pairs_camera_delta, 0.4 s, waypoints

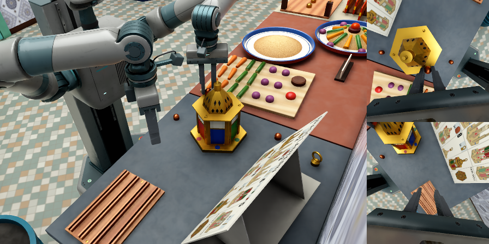R -77 28 805, 8 74 67, 23 64 -73, 42. L 86 -112 1072, 8 73 68, -99 1 11, 22. Base. Camera 794, -8 -74 -67

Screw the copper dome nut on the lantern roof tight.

R: position x=+0 y=+0 z=+0 rotation rx=-0.1 ry=-0.2 rz=-0.2 | L: position x=+0 y=+1 z=+1 rotation rx=-2.0 ry=-15.7 rz=-14.1 grip=+10 | base forward=+0 left=+0 turn_left=+0.0
